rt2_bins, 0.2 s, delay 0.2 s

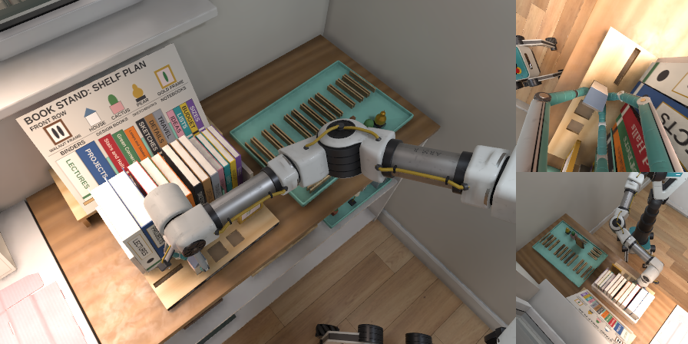R 673 -172 55, -3 -1 -100, 76 -65 -1, 26, tips 0 -35 200, 9 6 199, -10 6 200. Base. Camera 456 120 1007, 9 -51 -85, -99 -17 0

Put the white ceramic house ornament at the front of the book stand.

0 128 128 128 128 128 128 239 128 128 128 128 128 128 128 128 128 128 128 128
